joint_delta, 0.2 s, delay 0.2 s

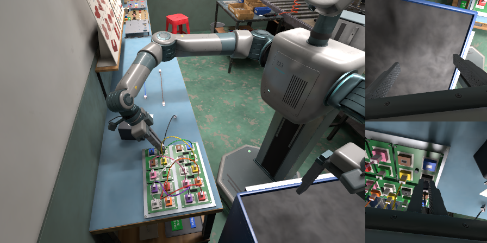R joints 95 23 -103 70 -58 89 61, 640 -110 855, -38 21 -90, -32 -94 -9, 13. L joints 128 68 -101 117 -66 106 -130, 452 400 1063, 0 0 -100, 0 -100 0, 128. Torso joints 593. Base. Camera 805 403 1509, -33 -63 -70, -88 47 -1

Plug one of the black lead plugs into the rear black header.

R472440494358546610455487 L501499500501501500502500 B500500500
